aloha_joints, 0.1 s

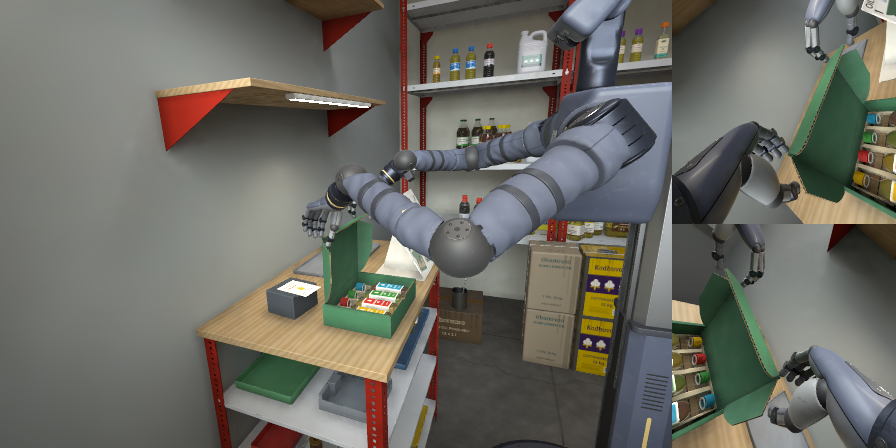R joints 70 40 -75 99 46 -52 27, 636 -107 266, 27 -1 -96, 79 58 21, 44, tips 15 18 124, 21 77 125, 4 77 125, -13 77 122, -28 79 109. L joints 52 39 -46 93 55 -58 -5, 652 167 267, 27 -2 -96, -72 65 -22, 44, tips 15 -17 125, 21 -77 126, 4 -76 126, -12 -77 122, -27 -79 109. Torso joints 841. Base. Camera 247 995 536, 39 -89 -25, -92 -39 -5
[0.908, 0.681, -0.796, 1.632, 0.964, -1.005, -0.088, 0.46, 0.015, -0.017, 0.125, 0.021, -0.077, 0.126, 0.004, -0.076, 0.126, -0.012, -0.077, 0.122, -0.027, -0.079, 0.109, 1.219, 0.703, -1.302, 1.726, 0.806, -0.905, 0.464, 0.46, 0.015, 0.018, 0.124, 0.021, 0.077, 0.125, 0.004, 0.077, 0.125, -0.013, 0.077, 0.122, -0.028, 0.079, 0.109, 0.841, 0.000, 0.000, 0.000]

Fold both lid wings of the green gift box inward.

[0.908, 0.674, -0.800, 1.618, 0.959, -1.000, -0.095, 0.46, 0.015, -0.017, 0.125, 0.021, -0.077, 0.126, 0.004, -0.076, 0.126, -0.012, -0.077, 0.122, -0.027, -0.078, 0.109, 1.217, 0.697, -1.304, 1.711, 0.810, -0.899, 0.456, 0.46, 0.015, 0.017, 0.124, 0.021, 0.077, 0.125, 0.004, 0.077, 0.125, -0.013, 0.076, 0.122, -0.028, 0.079, 0.109, 0.841, 0.000, 0.000, 0.000]
